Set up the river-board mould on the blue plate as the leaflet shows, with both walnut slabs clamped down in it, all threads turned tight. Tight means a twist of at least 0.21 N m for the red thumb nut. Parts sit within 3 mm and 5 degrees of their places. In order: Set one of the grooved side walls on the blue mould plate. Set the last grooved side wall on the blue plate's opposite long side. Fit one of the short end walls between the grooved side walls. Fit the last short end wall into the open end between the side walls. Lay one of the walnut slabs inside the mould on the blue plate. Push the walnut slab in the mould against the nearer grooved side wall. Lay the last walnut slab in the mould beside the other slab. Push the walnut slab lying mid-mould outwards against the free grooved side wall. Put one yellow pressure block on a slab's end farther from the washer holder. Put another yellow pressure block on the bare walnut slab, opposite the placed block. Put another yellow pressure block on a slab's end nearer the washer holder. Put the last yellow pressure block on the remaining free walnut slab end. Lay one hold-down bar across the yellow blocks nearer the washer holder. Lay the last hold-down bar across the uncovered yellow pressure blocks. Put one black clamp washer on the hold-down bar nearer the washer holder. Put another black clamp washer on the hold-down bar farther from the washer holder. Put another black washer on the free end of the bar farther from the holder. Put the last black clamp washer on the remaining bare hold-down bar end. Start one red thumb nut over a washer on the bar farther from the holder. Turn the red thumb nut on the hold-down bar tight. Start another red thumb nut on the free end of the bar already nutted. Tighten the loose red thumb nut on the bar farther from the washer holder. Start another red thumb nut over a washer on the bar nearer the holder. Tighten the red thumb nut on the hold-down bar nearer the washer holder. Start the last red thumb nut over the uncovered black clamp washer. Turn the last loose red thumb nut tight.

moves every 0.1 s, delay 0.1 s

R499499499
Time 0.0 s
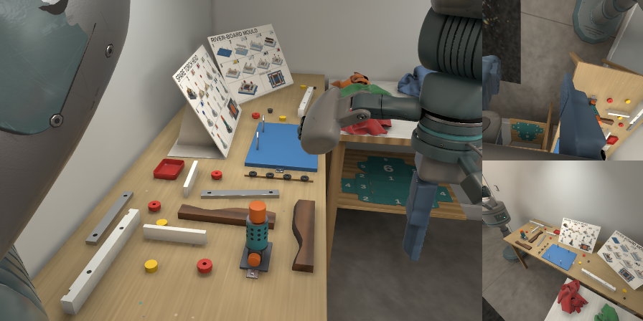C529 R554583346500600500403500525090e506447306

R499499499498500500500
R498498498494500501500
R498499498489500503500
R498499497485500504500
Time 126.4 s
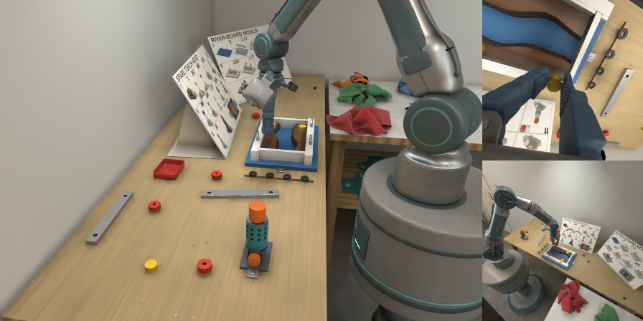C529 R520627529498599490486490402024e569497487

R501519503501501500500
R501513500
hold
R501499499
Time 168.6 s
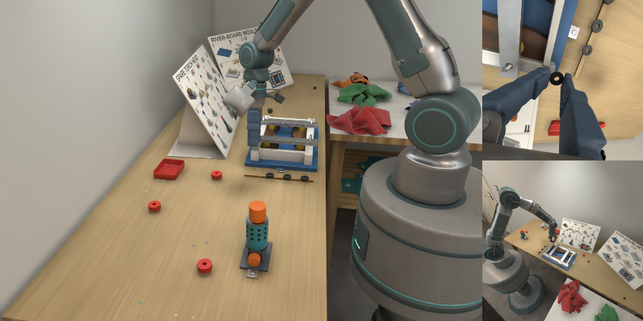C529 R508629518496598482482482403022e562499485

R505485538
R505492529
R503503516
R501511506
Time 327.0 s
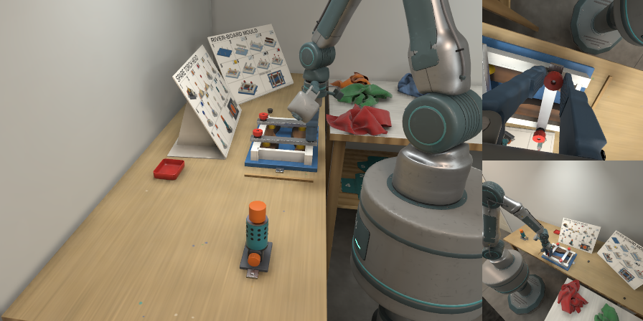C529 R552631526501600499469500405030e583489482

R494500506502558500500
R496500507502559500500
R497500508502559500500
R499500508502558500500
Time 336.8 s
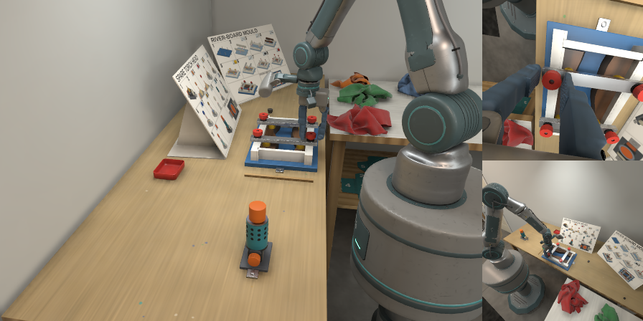C529 R549632530501600500402501520038e581491485

R504499491500442500500
R505499492500441501500
R507499493499441500500
R508498494499441500500
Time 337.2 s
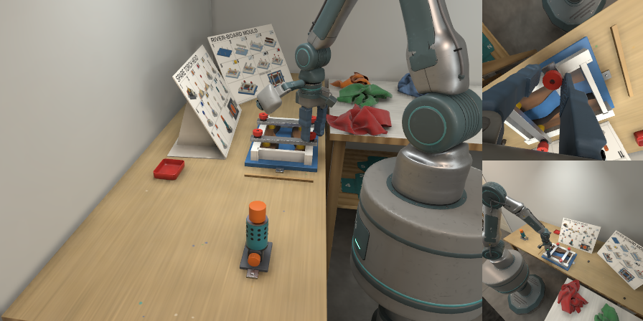C529 R550632527500600501423500436038e582490482

R509498496499441500500
R510499498500442500500
R509499500500442500500
R509499502500441499500
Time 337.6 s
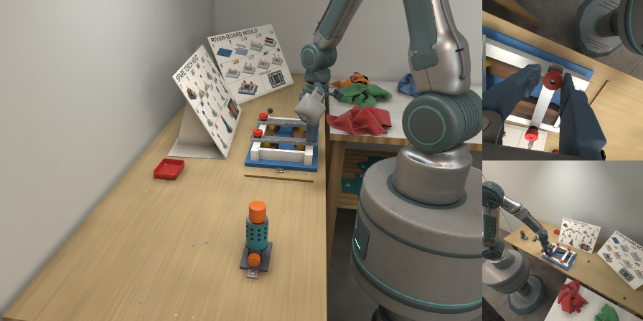C529 R553632525499600500502500400038e584489481

R508499504500441499500
R507499505500441499500
R506499506500441500500
R504499507500441500500
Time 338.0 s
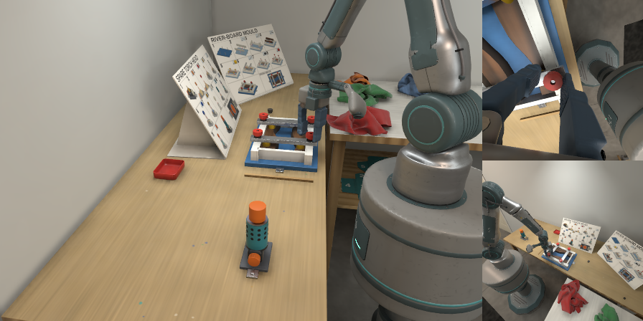C529 R557632527500600500579500439038e585489482

R501499507500442500500
R498499507500446499462
R498498504501466499500
R500498501501488500500
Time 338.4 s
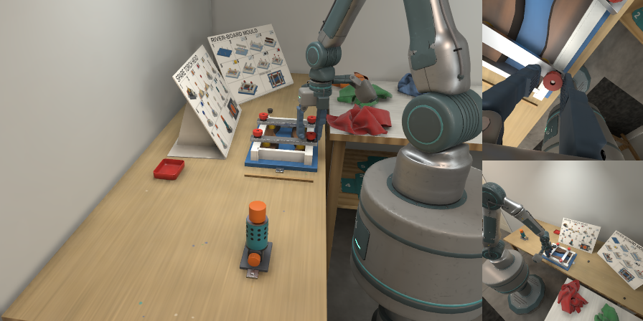C529 R557632531500600499598500521038e585490485

hold
R501498498501505501500
R501498496501526501500
R501498493500548500500
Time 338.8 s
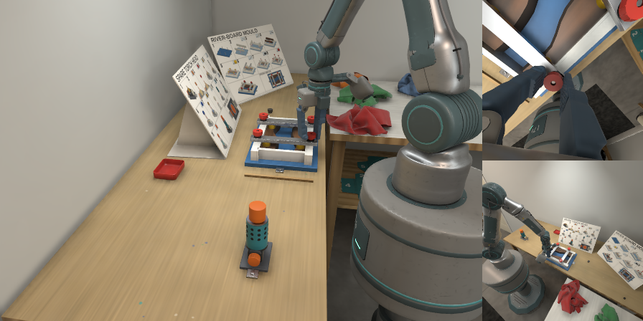C529 R557632531500600500596500529030e585490485

R500498491500557500500
R498498492500559500500
R496498492500559500500
R495498493500559501500
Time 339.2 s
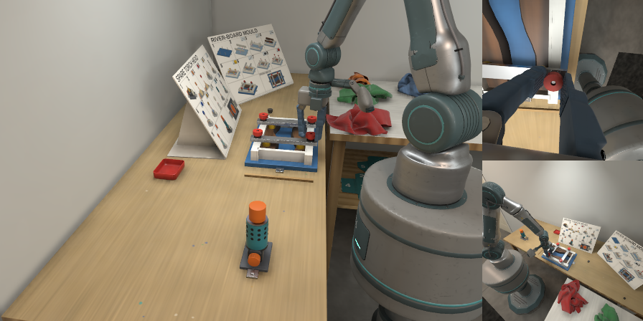C529 R557632528500600500588500452030e585489483

R494498495500559501500
R493498496501558501500
R492498498501558501500
R492498500501559501500
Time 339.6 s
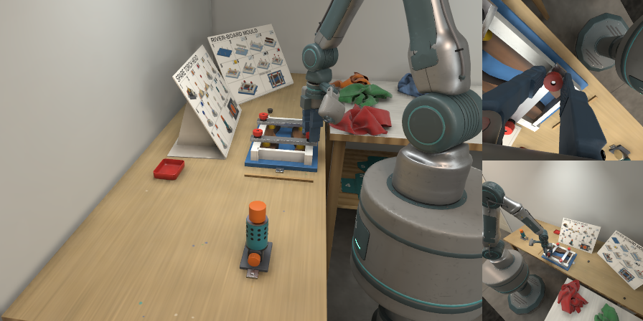C529 R554632526501600500517500402030e584489482

R492498502501559501500
R493498504501559501500
R494498505501559500500
R495498507502559500500
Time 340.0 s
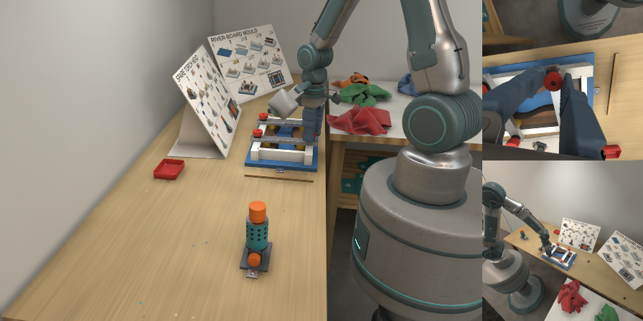C529 R551632526500600499434500425030e582490483

R497498508502558500500
R499498508502558500500
R501498508502559499500
R503498508502559499500
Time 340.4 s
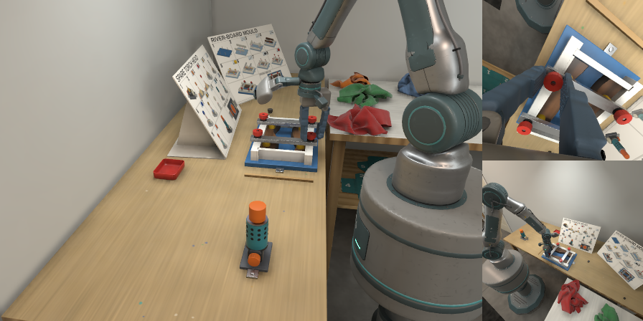C529 R549632529500600499400500505030e582491485

R505498507501559499500
R506498506501559499500
R507498505501558499500
R508498503501558498500
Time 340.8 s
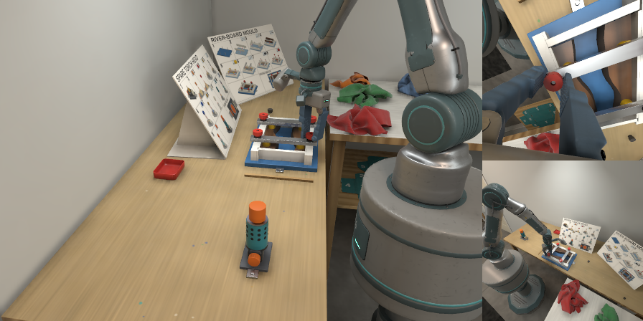C529 R551632532499600499442500581030e582491486

R509498501500559498500
R509498499500559499500
R509498498500559499500
R508498496500554499510
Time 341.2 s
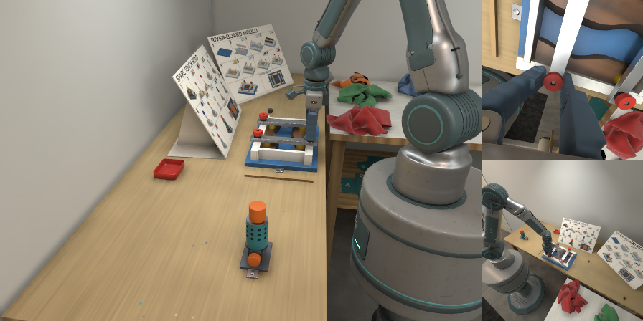C529 R554632533499600500527500596030e584491486

R505498497500534499509
hold
hold
hold
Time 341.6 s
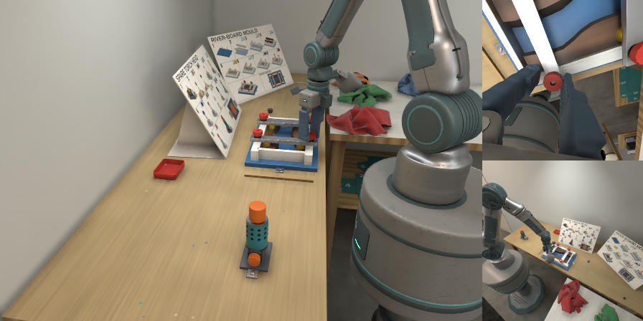C529 R556632533499600500572500569039e585490485

hold
R499499501500475500500
R496499504500450500500
R493499504500442500500
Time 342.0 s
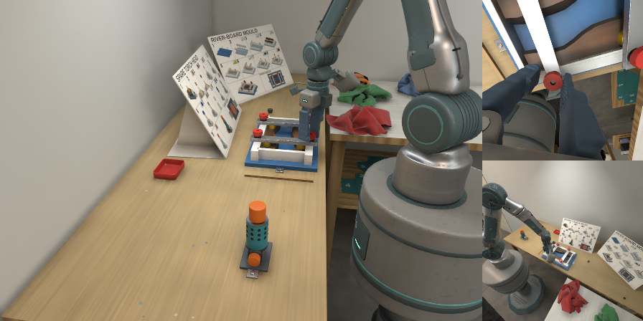C529 R555632533500600500561500579039e584491486

R492499501500441500500
R493499497500441500500
R493499495500441501500
R493499494499441501500
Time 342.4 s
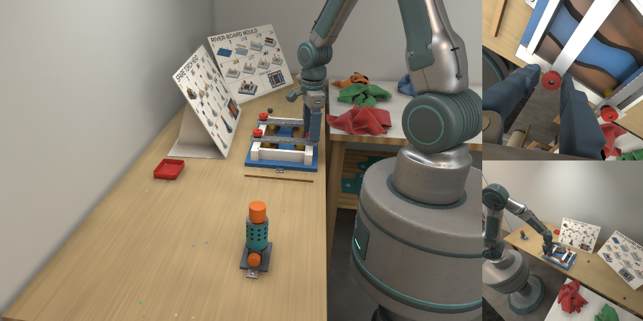C529 R552632534501600500476500597039e582492487

R495499494499442500500
R496498492500442501500
R498498491500441501500
R500498490500441500500
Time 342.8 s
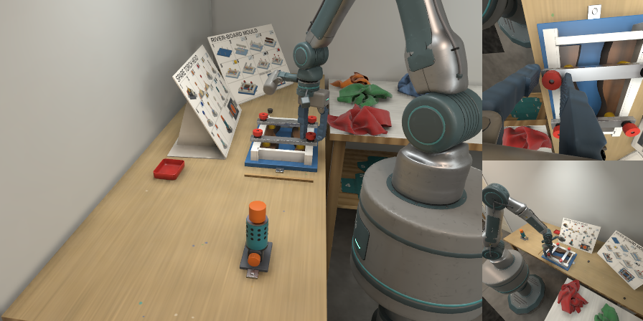C529 R549632531500600500409500542039e581491485

R502499490499442500500
R503499491499442501500
R505499492499441501500
R507499493499441500500
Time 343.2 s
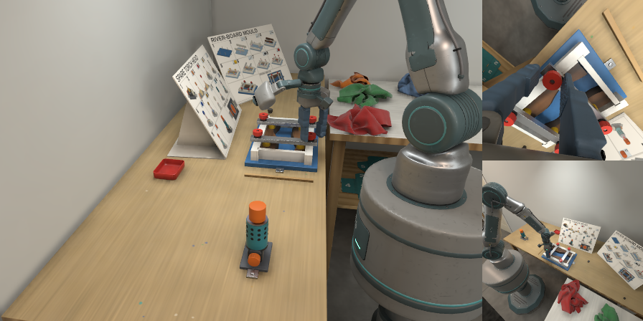C529 R549632528500600500410500455039e582490483

R508499494500441500500
R509498496500441500500
R510498498500442499500
R509499501499442499500
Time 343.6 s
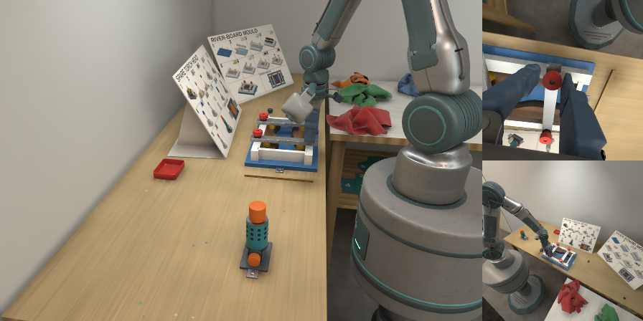C529 R552632525500600501480500402039e583489482

R509499502499441500500
R508499503500441500500
R507499505500441500500
R506499506500441499500
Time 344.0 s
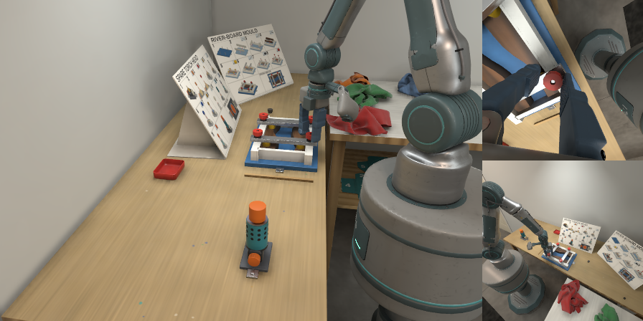C529 R556632527499600500563500423039e585489482

R504499508500441500500
R501499507500442500500
R499499506501446500461
R498498503501466500500
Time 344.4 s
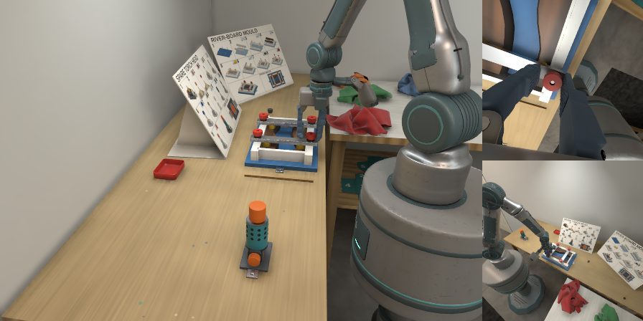C529 R557632530499600499600501501039e585490484

R499498501501488500500
hold
hold
hold
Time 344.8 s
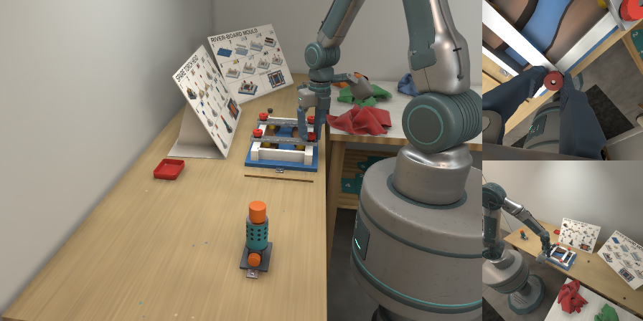C529 R557632531500600500595500532030e585490485

R501498499500505500500
R501499497500525500500
R501499494501548500500
R500499492501558500500
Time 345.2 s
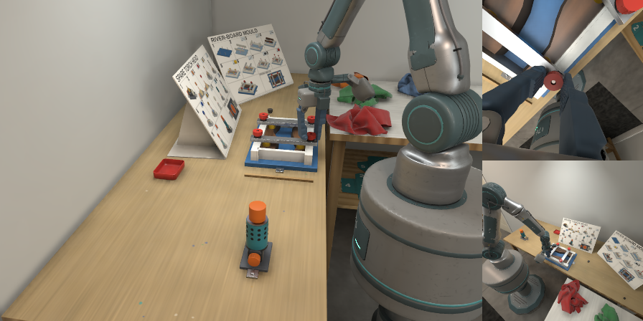C529 R557632530500600500599500516030e585490485

R498499493500559500500
R497499493500559501500
R495499494500560501500
R494499495500560501500
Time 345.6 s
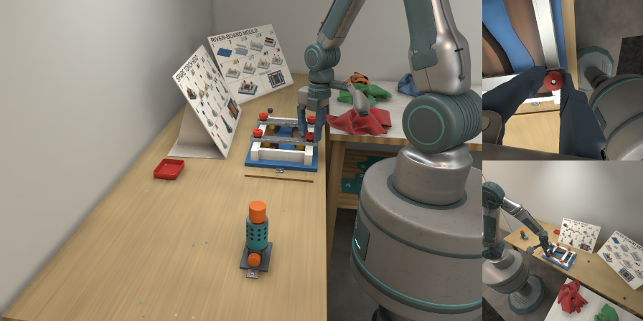C529 R556632527501600500576500434030e585489483

R493499497501559501500
R493499499501559500500
R493499500501559501500
R493499502501559501500
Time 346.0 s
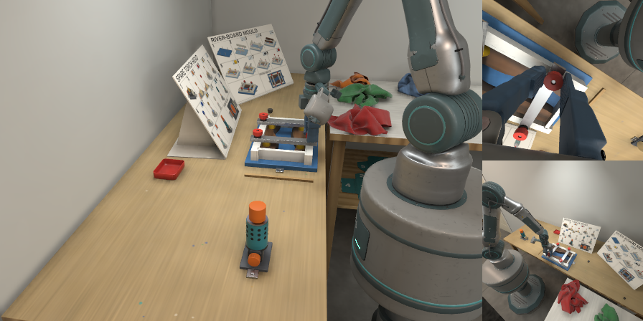C529 R553632526501600500495500400030e583490483

R494499503501559501500
R495499505502560500500
R496499506502560500500
R498499507502559500500
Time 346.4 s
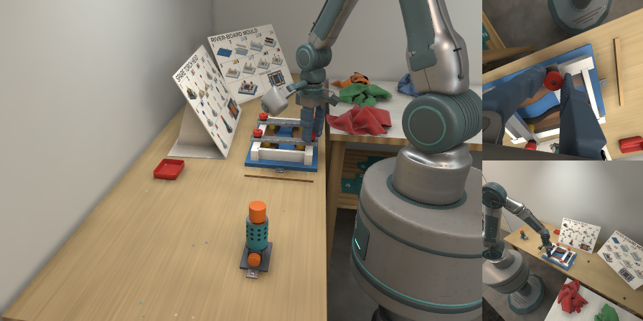C529 R550632527500600499419500442030e582490484

R499499507502558500500
R501499507502558499500
R503499507501559499500
R504499506501559499500
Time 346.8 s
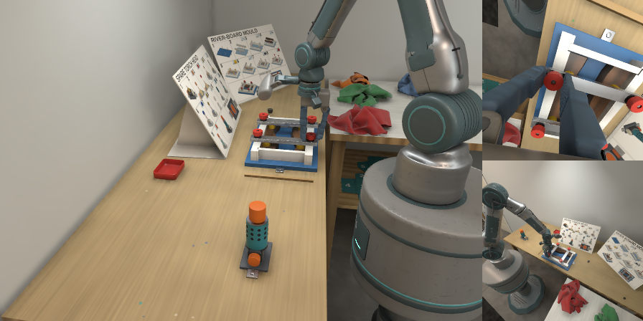C529 R549632530500600499404500527030e581491485

R506499505501558499500
R507499504501558499500
R508499503501559499500
R508499501500559499500
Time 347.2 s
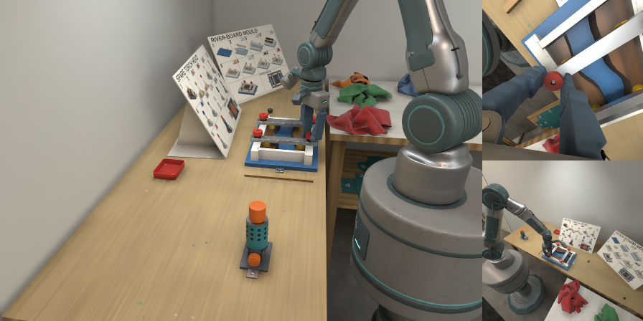C529 R551632533499600499461500592030e583491486

R508499499500558499500
R508499498500558499500
R507499496500555499510
R504499497500534499509
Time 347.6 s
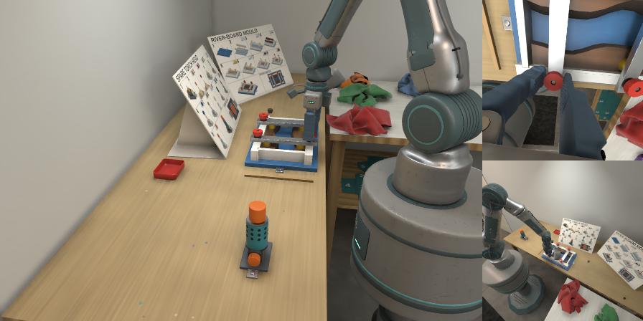C529 R555632533499600500547500588030e584491486

R502499498499512499500
hold
hold
hold
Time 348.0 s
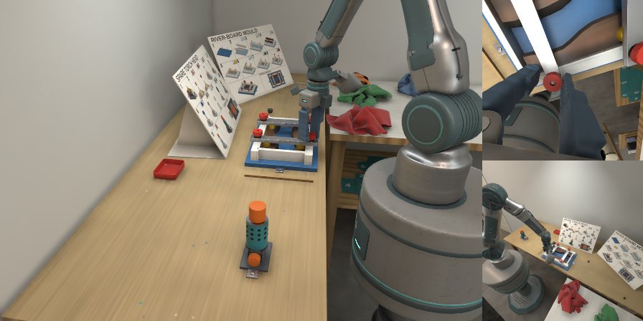C529 R556632533499600500572501569039e584491486

hold
hold
R498499501500476500500
R496499503500452500500
R494498504500444500500
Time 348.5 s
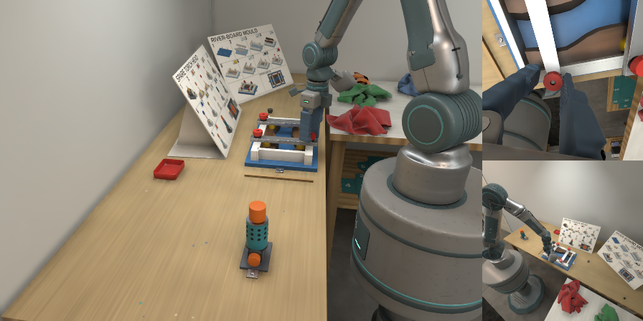C529 R555633533500600500553500585039e584491486

R493498501500444500500
R493499498500444501500
R493499497500444501500
R493499496500445501500
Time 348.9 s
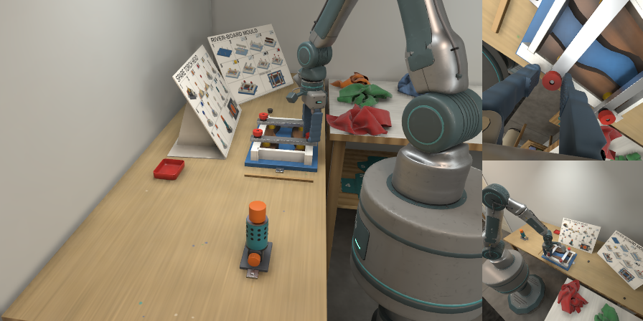C529 R552632534500600500471501596039e582492487

R494499494500445501500
R496498492500444501500
R498498491500444500500
R499499491500445500500
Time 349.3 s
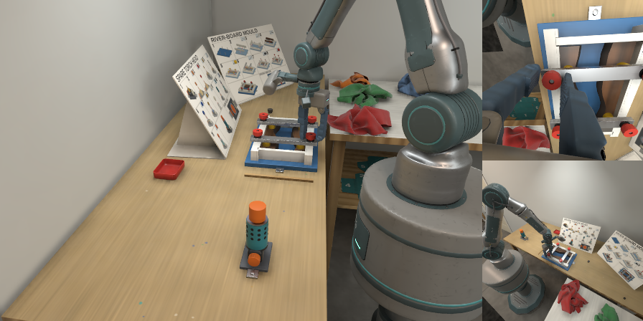C529 R549632531500600500409500541039e581492486

R500499491499445500500
R502499491499444500500
R504498492499444501500
R506498492499444501500
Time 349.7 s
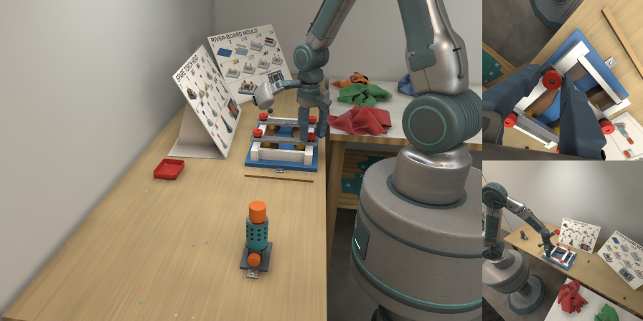C529 R549632528501600500409501458039e581491484

R507499493499445500500
R508499495500445500500
R509499497500444500500
R510499498500444500500
